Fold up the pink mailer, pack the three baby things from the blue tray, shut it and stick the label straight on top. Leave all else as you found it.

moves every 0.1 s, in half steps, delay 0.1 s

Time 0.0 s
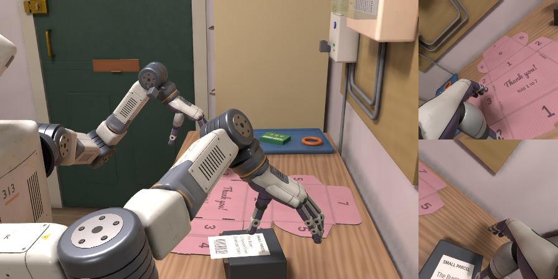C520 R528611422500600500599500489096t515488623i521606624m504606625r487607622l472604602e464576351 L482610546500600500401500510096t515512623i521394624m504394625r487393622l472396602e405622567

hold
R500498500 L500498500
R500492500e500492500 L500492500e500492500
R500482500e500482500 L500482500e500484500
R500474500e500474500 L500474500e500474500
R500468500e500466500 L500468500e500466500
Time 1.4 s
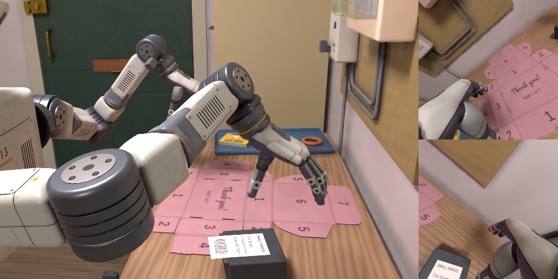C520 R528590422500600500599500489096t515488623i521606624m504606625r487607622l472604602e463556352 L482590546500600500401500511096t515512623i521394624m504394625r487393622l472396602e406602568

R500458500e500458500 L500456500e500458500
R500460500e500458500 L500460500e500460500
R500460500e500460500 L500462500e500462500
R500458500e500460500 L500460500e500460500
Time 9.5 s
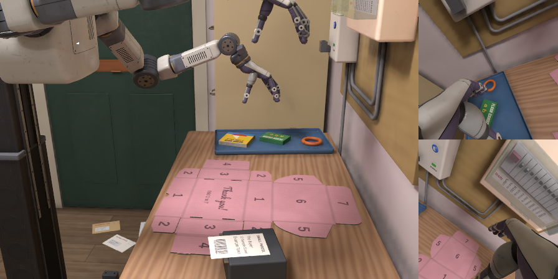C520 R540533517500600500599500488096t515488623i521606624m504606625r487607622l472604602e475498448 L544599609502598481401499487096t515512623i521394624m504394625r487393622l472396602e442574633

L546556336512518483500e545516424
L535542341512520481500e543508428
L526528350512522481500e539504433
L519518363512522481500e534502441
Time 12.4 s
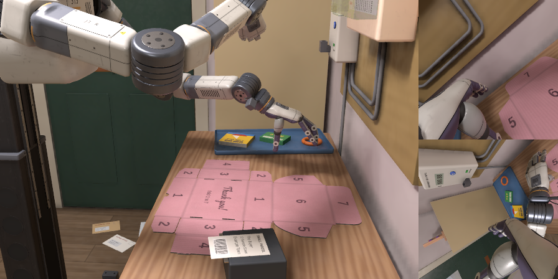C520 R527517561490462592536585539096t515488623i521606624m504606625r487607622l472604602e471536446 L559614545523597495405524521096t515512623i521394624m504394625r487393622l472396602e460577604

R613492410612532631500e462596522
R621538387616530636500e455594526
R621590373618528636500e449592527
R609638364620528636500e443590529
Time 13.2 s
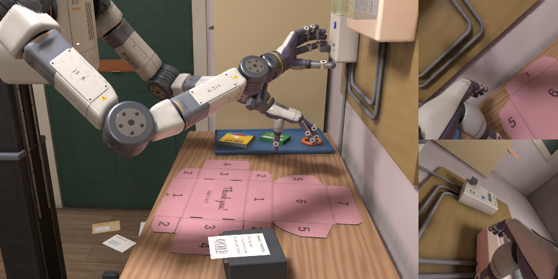C520 R571549514599507492511454588096t515488623i521606624m504606625r487607622l472604602e451571454 L559614545523597495405524521096t515512623i521394624m504394625r487393622l472396602e460577604

R467684404580544592500e447542509
R456654417563542576500e455534506
R451622425548540563500e464524501
R450598431537538554500e470518497
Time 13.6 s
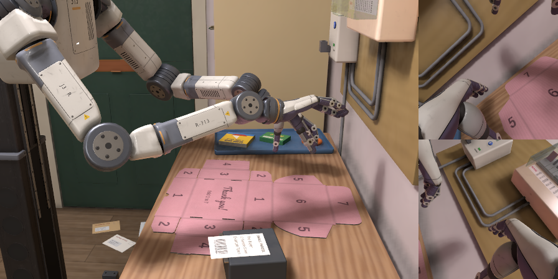C520 R565591493568573492569441542096t515488623i521606624m504606625r487607622l472604602e440580456 L559614545523597495405524521096t515512623i521394624m504394625r487393622l472396602e460577604

R452576435528534545500e476512496
R455558443520530538500e480510494
R460544452515526532500e486506495
R467534463510522523500e488504495
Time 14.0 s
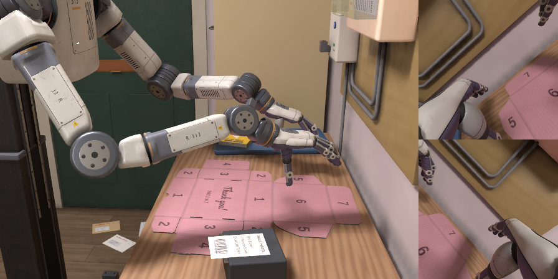C520 R554608480538592497592462511096t515488623i521606624m504606625r487607622l472604602e435583455 L559614545523597495405524521096t515512623i521394624m504394625r487393622l472396602e460577604

R475524471506516517500e492502495
R482516482505512513500e496502498
R491508491
hold
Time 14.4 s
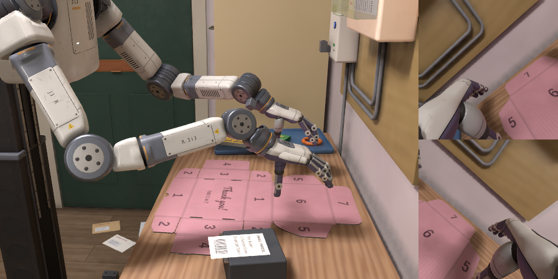C520 R548614474525597499597475497096t515488623i521606624m504606625r487607622l472604602e433584454 L559614545523597495405524521096t515512623i521394624m504394625r487393622l472396602e460577604

R500500498
R500500500
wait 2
R500510500 L500508500
R500524500 L500522500498500498500
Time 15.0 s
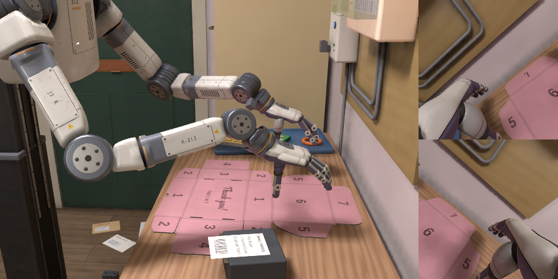C520 R548614473524597499597475496096t515488623i521606624m504606625r487607622l472604602e433584453 L559614545523597495405524521096t515512623i521394624m504394625r487393622l472396602e460577604

R500542500 L500540500
R500554502 L500556500
R500556502e498502502 L500556500
R500546500e501496490 L500548500
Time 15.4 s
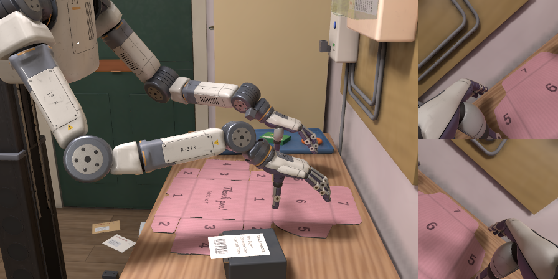C520 R547623473524597499597476496096t515488623i521606624m504606625r487607622l472604602e432585455 L559623545524597494405525520096t515512623i521394624m504394625r487393622l472396602e458579602

R500526498e503494486 L500528500
R500512498 L500512500
R500502500
hold
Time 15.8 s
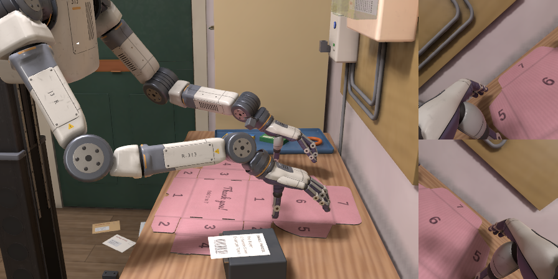C520 R548628473525597499597475496096t515488623i521606624m504606625r487607622l472604602e432584453 L559628545524597494405525520096t515512623i521394624m504394625r487393622l472396602e457580600

L500500500
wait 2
R498508500 L500508500
R498518500 L500518500
R500524500 L500524500
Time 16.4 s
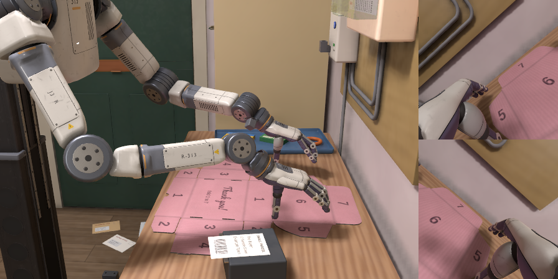C520 R547629473524597499597476496096t515488623i521606624m504606625r487607622l472604602e432584453 L559629545524597494405525520096t515512623i521394624m504394625r487393622l472396602e457580600

R502520500 L498522500
R500512500
L500504500
hold
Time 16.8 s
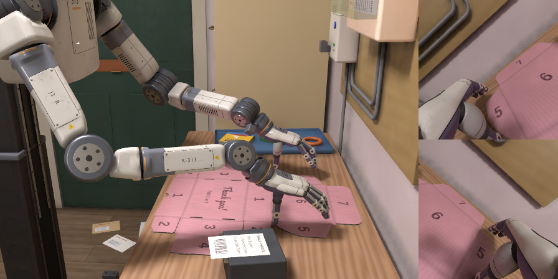C520 R547633473524597499597476496096t515488623i521606624m504606625r487607622l472604602e432585454 L559633545524597494405525520096t515512623i521394624m504394625r487393622l472396602e457580599

L500500500
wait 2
R500502500 L500502500
R500506500 L500506500
R500510500 L500510500
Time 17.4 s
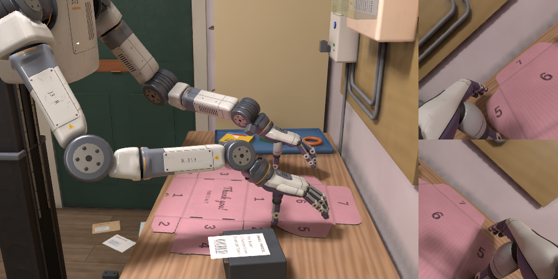C520 R547633473524597499597476496096t515488623i521606624m504606625r487607622l472604602e432585454 L559633545524597494405525520096t515512623i521394624m504394625r487393622l472396602e457580599

R500512500 L500512500
R500512500 L500512500
R500512500 L500510500
R500510500 L500510500
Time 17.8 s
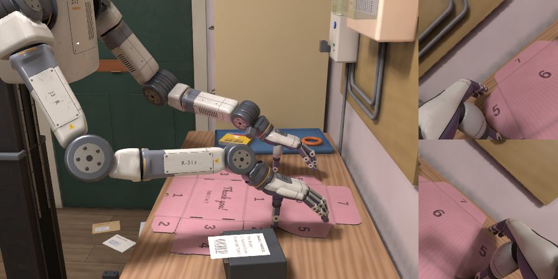C520 R547635473524597499597476496096t515488623i521606624m504606625r487607622l472604602e432585455 L559635545524597494405525520096t515512623i521394624m504394625r487393622l472396602e457580598

R500508500 L500508500
R500506500 L500506500
R500500500 L500500500
hold
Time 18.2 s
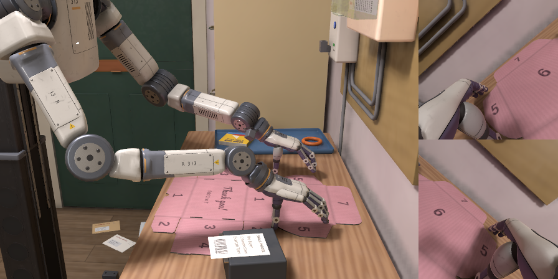C520 R547636473524597499597476496096t515488623i521606624m504606625r487607622l472604602e432585455 L559636545524597494405525520096t515512623i521394624m504394625r487393622l472396602e457581597

hold
hold
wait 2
R502500502 L502500498
R501500506502502502500 L500498496
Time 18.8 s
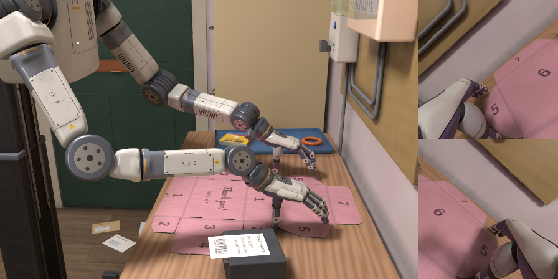C520 R547636473524597499597476496096t515488623i521606624m504606625r487607622l472604602e432585455 L559636545524597494405525520096t515512623i521394624m504394625r487393622l472396602e457581598

R493500511t501500500 L490498495
R482500516500500500500 L476498498
R462500520e465514493 L455500510
R446498523t500499500e451518489 L436498518
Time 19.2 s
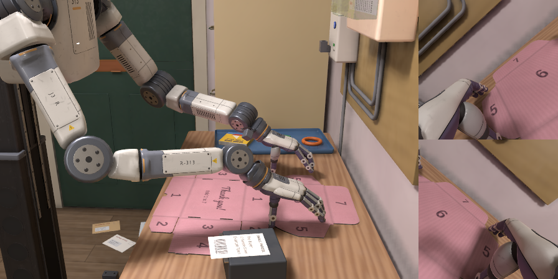C520 R545636476524597499597476496096t515488623i521606624m504606625r487607622l472604602e431586456 L556636544524597494405525521096t515512623i521394624m504394625r487393622l472396602e455582598

R438500520e445520491 L427500523
R440500520 L430500517500500502500
R454500516 L445502511
R467500511 L462502502
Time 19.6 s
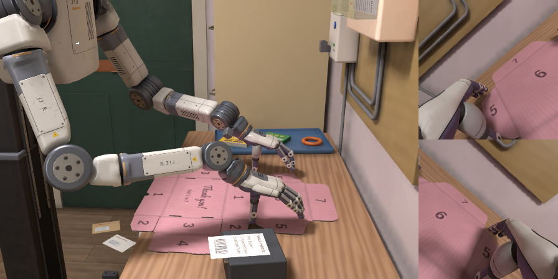C520 R534636480524597499597476496096t515488623i521606624m504606625r487607622l472604602e421590455 L544636548524597494405525520096t515512623i521394624m504394625r487393622l472396602e444586606

R479500506 L476500498
R483502506 L484500496
L492500499
L496500500
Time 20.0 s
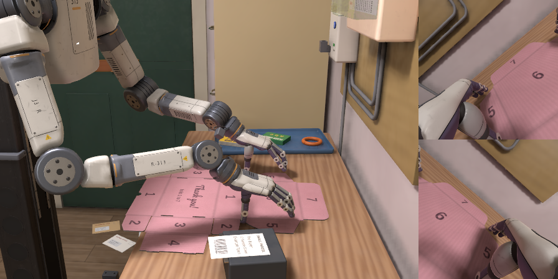C520 R529636481524597499597476496096t515488623i521606624m504606625r487607622l472604602e416591455 L538636548523597494405524520096t515512623i521394624m504394625r487393622l472396602e439588608

hold
hold
R498488498t500506501i500495501m500495500r500495500l500497502 L502488504
R494474497t500505501 L501474510
R473468505502500500500t500501501i500493501m500495500r500495500l500497502 L498464522493502505500
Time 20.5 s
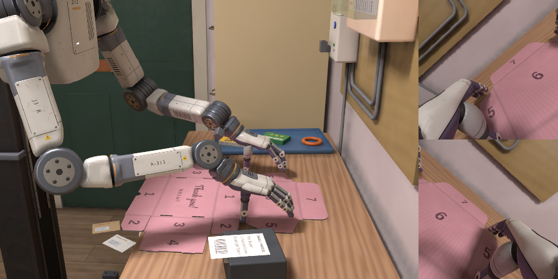C520 R529636482524597499597476496096t515488623i521605624m504606625r487606622l472604602e415591455 L537636548523597494405524520096t515512623i521394624m504394625r487393622l472396602e439588609

R448470521502498500500i500495500m500495500r500495500l500496502 L491464533487504515500
R422480539502496500500t500500501i500498500m500499500l500496502 L483470547478506520500
R405492549502496502500t500512503i500497501m500498501r500497500 L479478554474506524500
R394498554504496502500t500505501i500499500m500497500e415508508 L474484558473506528500
